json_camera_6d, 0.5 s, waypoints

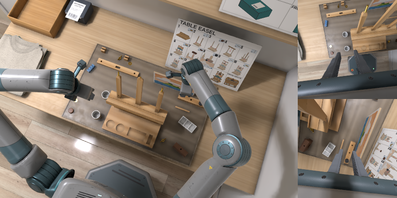R 164 -37 1310, -1 29 96, 21 -93 29, 30. L -258 -20 1142, 7 14 99, 93 35 -11, 44. Camera 1455, 0 -28 -96
{"right": {"position": [0.164, -0.037, 1.310], "rotation": [-0.977, -0.204, 0.055, 0.211, -0.934, 0.287], "gripper": 0.030}, "left": {"position": [-0.258, -0.020, 1.142], "rotation": [0.362, -0.926, 0.107, 0.930, 0.350, -0.113], "gripper": 0.044}}

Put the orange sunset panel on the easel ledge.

{"right": {"position": [0.173, -0.092, 1.342], "rotation": [-0.937, -0.336, 0.099, 0.350, -0.900, 0.259], "gripper": 0.030}, "left": {"position": [-0.326, -0.008, 1.138], "rotation": [0.367, -0.893, 0.259, 0.930, 0.354, -0.100], "gripper": 0.044}}
